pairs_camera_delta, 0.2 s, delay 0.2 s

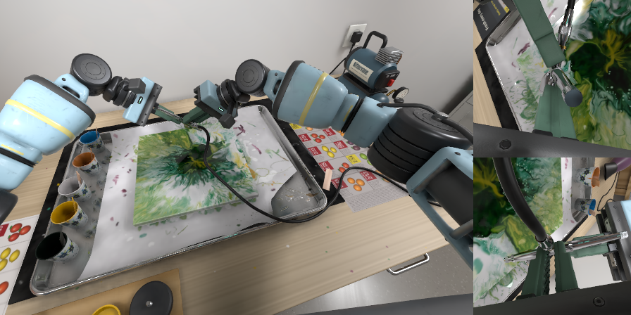R -126 -101 540, -80 34 49, -58 -26 -77, 8. L -169 -107 562, 71 33 63, -41 91 -3, 0. Base. Head -6 49. Camera 1240, 0 -65 -76

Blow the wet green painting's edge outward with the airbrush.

R: position x=-9 y=+3 z=+0 rotation rx=+0.5 ry=+0.8 rz=+1.0 grip=-8 | L: position x=+4 y=+5 z=-8 rotation rx=+0.0 ry=+1.9 rz=+0.7 | head pan=-0.1 tilt=-0.1
